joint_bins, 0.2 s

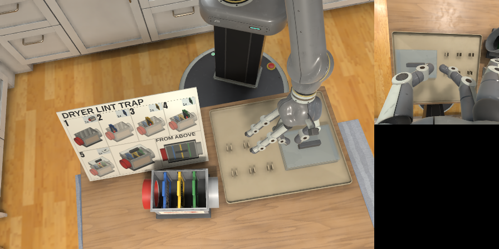R joints -35 20 3 126 -30 21 120, 467 285 165, 31 9 -94, 41 -91 5, 12, tips 0 -19 176, 30 122 159, 0 16 178, -30 124 157. Torso joints 767. Camera 854 179 1139, -33 -20 -92, -30 95 -10

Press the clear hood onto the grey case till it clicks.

105 132 121 129 119 125 153 19 128 128 128 128 128 128 128 128 128 128 128 128 128
